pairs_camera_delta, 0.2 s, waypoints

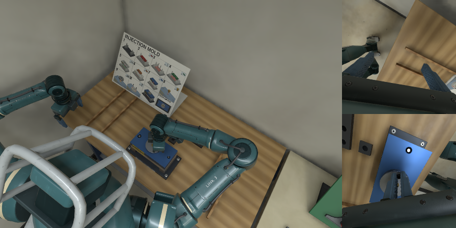R -55 148 975, -7 53 84, -2 84 -53, 9. L -446 2 995, -7 52 85, 37 -78 51, 110. Base. Camera 1042, 7 -52 -85

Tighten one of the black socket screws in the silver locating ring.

R: position x=+0 y=-1 z=-1 rotation rx=+0.3 ry=-2.2 rz=-3.4 grip=+10 | L: position x=+0 y=+0 z=+0 rotation rx=+0.0 ry=+0.1 rz=-0.2 | base forward=+0 left=+0 turn_left=+0.0
